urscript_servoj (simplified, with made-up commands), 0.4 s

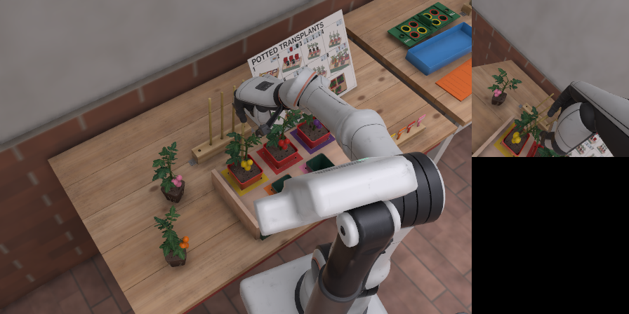R joints 10 -11 132 36 31 -75, 539 5 1110, 10 -1 -99, 93 37 9, 22, tips 22 36 177, 22 97 178, 9 61 105, -14 57 94, -31 55 85. Torso joints 595. Base. Camera -211 353 2119, 54 -22 -82, -37 -93 0
servoj([0.1757, -0.1887, 2.3098, 0.6368, 0.5446, -1.3103])
rq_move(214)
set_thumb([0.022, 0.036, 0.177])
set_index([0.022, 0.097, 0.178])
set_middle([0.009, 0.061, 0.105])
set_ring([-0.014, 0.057, 0.094])
set_little([-0.031, 0.055, 0.085])
set_torso([0.595])
set_base([0.000, 0.000, 0.0000])

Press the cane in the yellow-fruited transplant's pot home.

servoj([0.1781, -0.1647, 2.3288, 0.7003, 0.5137, -1.3675])
set_middle([0.008, 0.062, 0.105])
set_ring([-0.014, 0.057, 0.093])
set_little([-0.030, 0.055, 0.084])
